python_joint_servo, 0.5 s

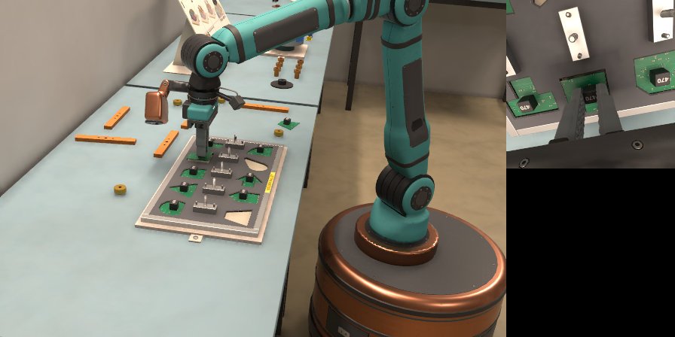R joints -34 10 95 0 75 39, 635 382 42, 0 0 -100, 9 100 0, 15. Camera 462 1683 647, 4 -90 -44, -100 -7 6
arm.servo_j([-0.588, 0.171, 1.664, -0.002, 1.305, 0.683])
arm.gripper.move(0.015)

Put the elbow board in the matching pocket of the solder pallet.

arm.servo_j([-0.589, 0.174, 1.675, -0.002, 1.292, 0.684])
arm.gripper.move(0.034)
